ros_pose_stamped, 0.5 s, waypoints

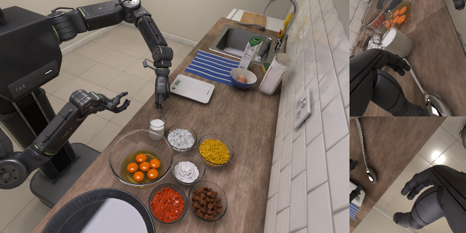R 399 162 97, 14 99 2, 3 2 -100, 30, tips 13 18 105, 20 60 105, 6 61 105, -8 34 55, -18 33 49. L 509 256 62, 3 6 -100, -44 90 4, 67, tips 13 0 104, 20 -79 106, 5 -79 105, -8 -34 55, -18 -33 50. Camera 798 -341 664, -22 65 -73, 90 42 10
right_pose: {position: {x: 0.3986, y: 0.1615, z: 0.0974}, orientation: {x: -0.699, y: 0.037, z: -0.060, w: 0.712}}
right_gripper: {position: 0.0298}
right_thumb: {thumb_x: 0.0125, thumb_y: 0.0181, thumb_z: 0.1048}
right_index: {index_x: 0.0199, index_y: 0.0601, index_z: 0.1053}
right_middle: {middle_x: 0.0057, middle_y: 0.0608, middle_z: 0.1049}
right_ring: {ring_x: -0.0084, ring_y: 0.0339, ring_z: 0.0552}
right_little: {little_x: -0.0183, little_y: 0.0329, little_z: 0.0495}
left_pose: {position: {x: 0.5085, y: 0.2558, z: 0.0616}, orientation: {x: -0.223, y: 0.974, z: 0.027, w: 0.023}}
left_gripper: {position: 0.0670}
left_thumb: {thumb_x: 0.0127, thumb_y: 0.0004, thumb_z: 0.1044}
left_index: {index_x: 0.0198, index_y: -0.0793, index_z: 0.1057}
left_middle: {middle_x: 0.0054, middle_y: -0.0791, middle_z: 0.1051}
left_ring: {ring_x: -0.0083, ring_y: -0.0337, ring_z: 0.0555}
left_little: {little_x: -0.0180, little_y: -0.0330, little_z: 0.0503}

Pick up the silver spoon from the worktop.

right_pose: {position: {x: 0.3984, y: 0.1615, z: 0.0973}, orientation: {x: -0.699, y: 0.037, z: -0.060, w: 0.712}}
right_gripper: {position: 0.0297}
right_thumb: {thumb_x: 0.0126, thumb_y: 0.0182, thumb_z: 0.1050}
right_middle: {middle_x: 0.0058, middle_y: 0.0609, middle_z: 0.1050}
right_ring: {ring_x: -0.0085, ring_y: 0.0337, ring_z: 0.0553}
right_little: {little_x: -0.0181, little_y: 0.0329, little_z: 0.0496}
left_pose: {position: {x: 0.5213, y: 0.2585, z: 0.0640}, orientation: {x: -0.409, y: 0.912, z: 0.023, w: 0.016}}
left_thumb: {thumb_x: 0.0129, thumb_y: 0.0001, thumb_z: 0.1044}
left_index: {index_x: 0.0198, index_y: -0.0795, index_z: 0.1056}
left_middle: {middle_x: 0.0053, middle_y: -0.0796, middle_z: 0.1051}
left_ring: {ring_x: -0.0083, ring_y: -0.0337, ring_z: 0.0562}
left_little: {little_x: -0.0176, little_y: -0.0329, little_z: 0.0509}
